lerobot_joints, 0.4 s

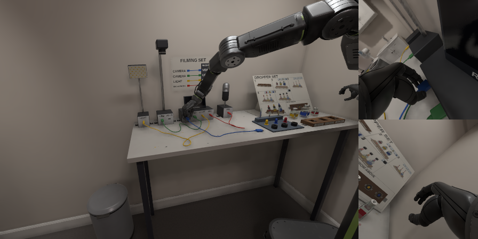R joints -23 7 0 123 0 -17 0, 462 -213 966, 72 -5 -69, 69 11 71, 30, tips 12 18 104, 20 61 105, 5 61 105, -8 33 56, -18 33 50. L joints 39 75 -76 61 53 -62 118, 339 701 862, 2 3 -100, 36 -93 -2, 15, tips 13 -25 104, 20 -53 106, 5 -53 105, -9 -36 47, -18 -35 43. Torso joints 830. Base. Camera -534 620 1164, 93 14 -33, 14 -99 -4
{"right_j1.pos": -23.3, "right_j2.pos": 6.5, "right_j3.pos": 0.0, "right_j4.pos": 123.5, "right_j5.pos": -0.3, "right_j6.pos": -17.1, "right_j7.pos": -0.2, "right_grip.pos": 38, "right_thumb_x.pos": 12.4, "right_thumb_y.pos": 17.9, "right_thumb_z.pos": 104.3, "right_index_x.pos": 20.3, "right_index_y.pos": 60.7, "right_index_z.pos": 105.3, "right_middle_x.pos": 5.4, "right_middle_y.pos": 60.7, "right_middle_z.pos": 104.9, "right_ring_x.pos": -7.9, "right_ring_y.pos": 33.5, "right_ring_z.pos": 55.8, "right_little_x.pos": -17.8, "right_little_y.pos": 32.6, "right_little_z.pos": 50.2, "left_j1.pos": 39.1, "left_j2.pos": 74.8, "left_j3.pos": -76.3, "left_j4.pos": 60.7, "left_j5.pos": 53.3, "left_j6.pos": -61.9, "left_j7.pos": 118.2, "left_grip.pos": 19, "left_thumb_x.pos": 12.5, "left_thumb_y.pos": -24.9, "left_thumb_z.pos": 104.0, "left_index_x.pos": 19.9, "left_index_y.pos": -52.8, "left_index_z.pos": 105.7, "left_middle_x.pos": 5.3, "left_middle_y.pos": -53.0, "left_middle_z.pos": 105.4, "left_ring_x.pos": -8.7, "left_ring_y.pos": -36.2, "left_ring_z.pos": 47.1, "left_little_x.pos": -18.2, "left_little_y.pos": -34.8, "left_little_z.pos": 42.8, "t1.pos": 829.7, "forward.pos": 0.0, "left.pos": 0.0, "turn_left.pos": 0.0}

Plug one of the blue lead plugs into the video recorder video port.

{"right_j1.pos": -23.2, "right_j2.pos": 6.5, "right_j3.pos": 0.0, "right_j4.pos": 123.4, "right_j5.pos": -0.3, "right_j6.pos": -17.2, "right_j7.pos": -0.2, "right_grip.pos": 37, "right_thumb_x.pos": 12.3, "right_thumb_y.pos": 17.9, "right_thumb_z.pos": 104.3, "right_index_x.pos": 20.3, "right_index_y.pos": 60.7, "right_index_z.pos": 105.3, "right_middle_x.pos": 5.4, "right_middle_y.pos": 60.6, "right_middle_z.pos": 104.9, "right_ring_x.pos": -8.0, "right_ring_y.pos": 33.5, "right_ring_z.pos": 55.9, "right_little_x.pos": -17.7, "right_little_y.pos": 32.6, "right_little_z.pos": 50.2, "left_j1.pos": 39.4, "left_j2.pos": 73.9, "left_j3.pos": -75.8, "left_j4.pos": 59.1, "left_j5.pos": 53.1, "left_j6.pos": -61.4, "left_j7.pos": 119.2, "left_grip.pos": 1, "left_thumb_x.pos": 14.3, "left_thumb_y.pos": -48.7, "left_thumb_z.pos": 94.2, "left_index_x.pos": 18.0, "left_index_y.pos": -40.0, "left_index_z.pos": 101.4, "left_middle_x.pos": 4.7, "left_middle_y.pos": -40.8, "left_middle_z.pos": 100.1, "left_ring_x.pos": -9.0, "left_ring_y.pos": -35.7, "left_ring_z.pos": 46.7, "left_little_x.pos": -17.8, "left_little_y.pos": -34.8, "left_little_z.pos": 42.8, "t1.pos": 829.6, "forward.pos": -0.2, "left.pos": -0.1, "turn_left.pos": 0.0}
